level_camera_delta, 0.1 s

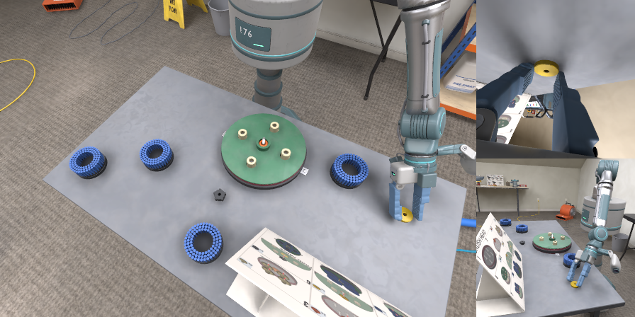R 441 672 213, 11 76 -64, 99 -12 4, 38. Base. Camera 694, -4 86 51, 100 5 0

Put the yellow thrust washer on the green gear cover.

R498487501500500500490 B500500500
